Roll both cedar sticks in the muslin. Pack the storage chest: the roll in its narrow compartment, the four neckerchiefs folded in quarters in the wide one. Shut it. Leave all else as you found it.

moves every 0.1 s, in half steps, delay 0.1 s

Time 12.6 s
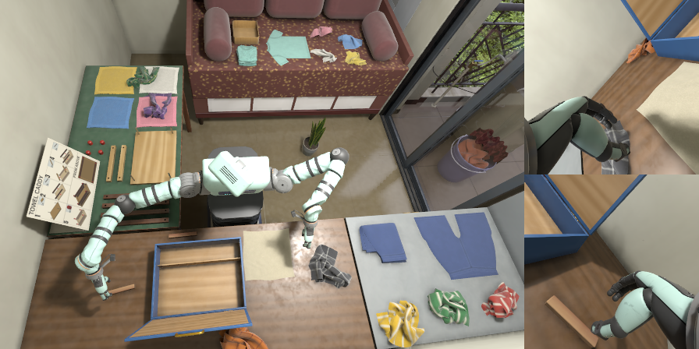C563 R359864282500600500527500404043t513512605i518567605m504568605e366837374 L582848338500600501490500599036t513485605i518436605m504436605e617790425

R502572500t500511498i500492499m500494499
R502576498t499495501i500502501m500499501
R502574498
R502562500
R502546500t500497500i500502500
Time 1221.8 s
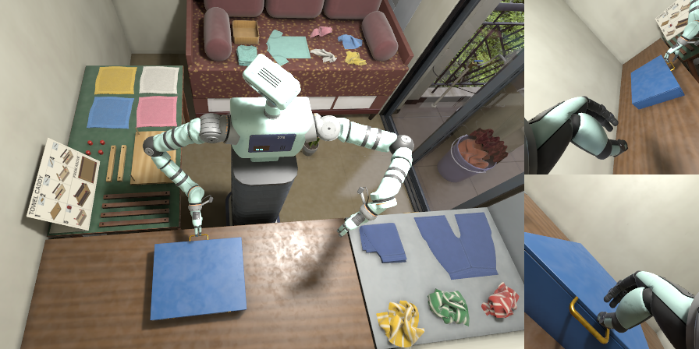C563 R453859348503590457508456410017t512524604i518554605m503554605e404781421 L602769329493600495576509564025t512480605i518442605m503442605e661735407

R500498500
R498500498
R498500498
hold
R500498500
hold
Rt500499500i500502500m500501500
R500492502502500500500t500493500i500507500m500507500 Lt500506500i500494500m500494500
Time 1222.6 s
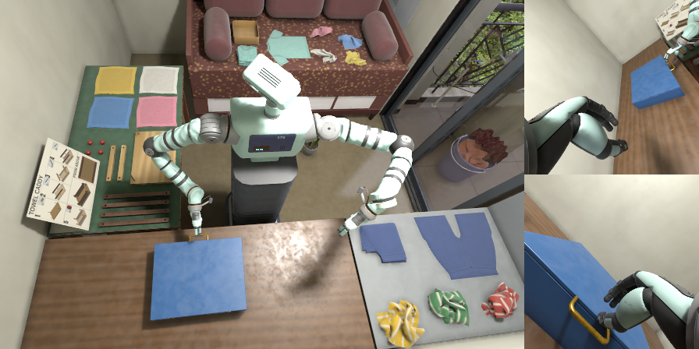C563 R453860347503590456508456410017t512524604i518554605m503554605e404782421 L602769329493600495576509564025t512480605i518442605m503442605e661735407

R500484502504500500500t500488500i500513500m500512500 Lt500511500i500489500m500489500
R500476502506500500500t500484500i500516500m500515500 Lt500516500i500484500m500484500
R500468502508500500500t500482500i500518500m500517500 Lt500518500i500483500m500483500
R498464502508500500500t501482500i500518500m500518500 Lt501517500i500482500m500482500
R498462502510500501500t501484500i500515500m500519500e483460483 Lt501516498i500486499m500485500
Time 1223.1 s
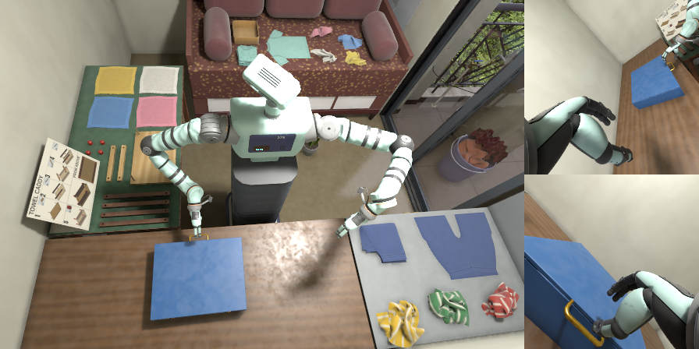C563 R453855348503592461508460409050t512508604i518571606m503571605e402777420 L602769329493600495576509564057t512495605i518426606m503426605e661735407

R498462502510500501500t500487499i500509499e483458479 Li500491498
R498464502510500501500i500506499 Li500497499
R498464502510500501500 Lm500498500
R500462502510500501500
R500462502510500501500
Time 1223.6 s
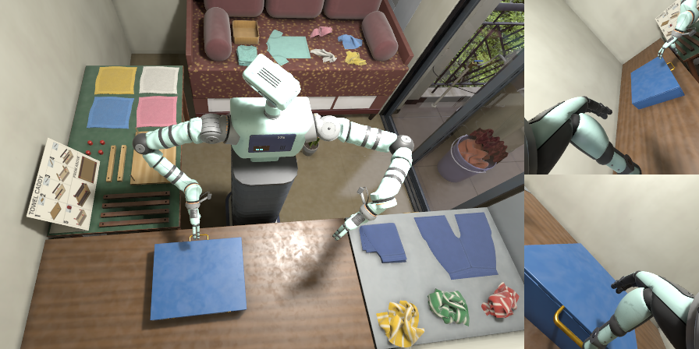C563 R452846348503595470508469405081t512490603i518588604m503589605e398767415 L602769329493600495576509564081t513510603i518413605m503411605e661735407

R498462502510500501500
R498462502508498500500
R498462502508498500500
R500466502510500501500
R500472502508500500500
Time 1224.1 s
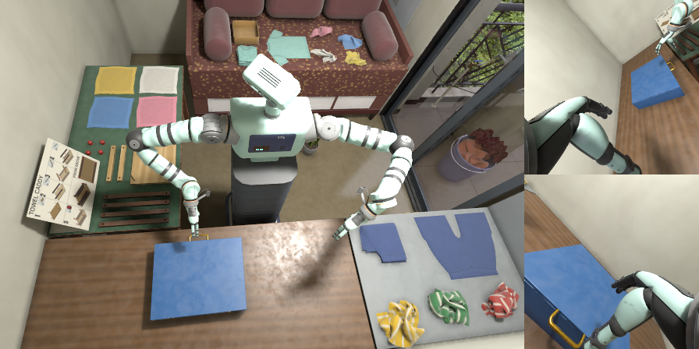C563 R451835349502598479509479403081t512490603i518589604m503589605e395753411 L602769329493600495576509564081t513511603i518412605m503410606e661735407

R500478502504500500500
R500484502502500500500
R498490502502500500500
hold
hold
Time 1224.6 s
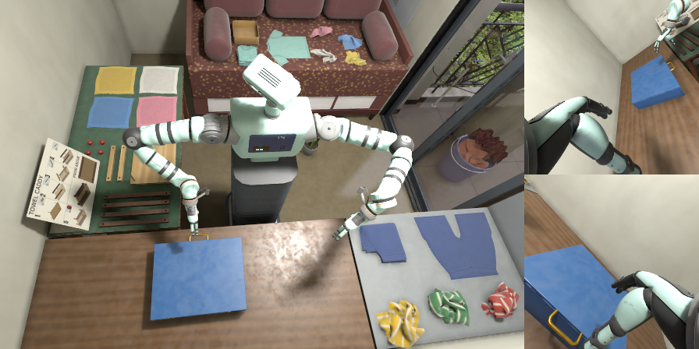C563 R451831349502599483509483402081t512490603i518589604m503589605e395749410 L602769329493600495576509564081t513511603i518412605m503410606e661735407

hold
hold
hold
hold
hold
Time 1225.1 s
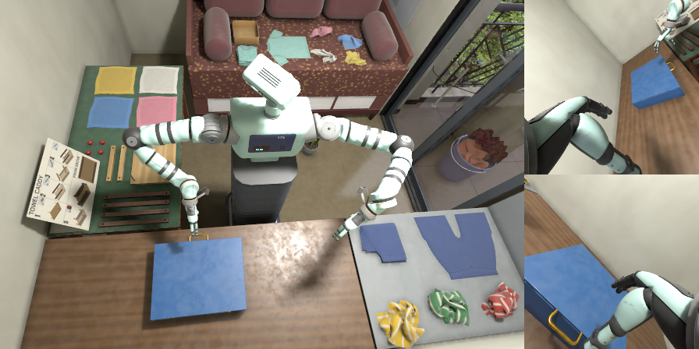C563 R451831349502599483509483402081t512490603i518589604m503589605e395749410 L602769329493600495576509564081t513511603i518412605m503410606e661735407

hold
hold
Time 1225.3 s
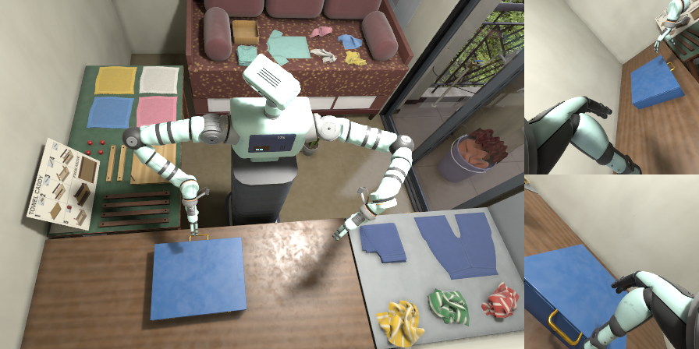C563 R451831349502599483509483402081t512490603i518589604m503589605e395749410 L602769329493600495576509564081t513511603i518412605m503410606e661735407

hold
hold
hold
hold
hold
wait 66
done
